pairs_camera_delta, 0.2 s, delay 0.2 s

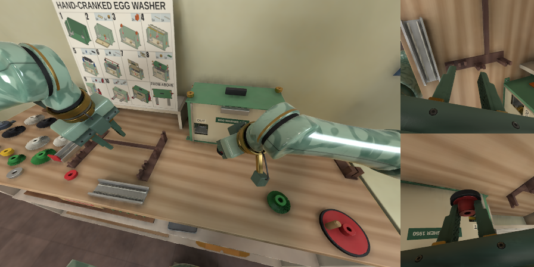R 78 38 414, -26 20 95, -90 31 -31, 24. L -245 15 381, 4 51 86, 50 -76 42, 37. Base. Head 11 45. Camera 454, 0 -71 -71

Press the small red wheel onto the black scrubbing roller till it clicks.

R: position x=-1 y=+0 z=+0 rotation rx=+0.0 ry=+0.1 rz=+0.0 grip=-23 | L: position x=-1 y=+0 z=+0 rotation rx=+0.0 ry=+0.0 rz=+0.0 | base forward=+0 left=-35 turn_left=+0.0
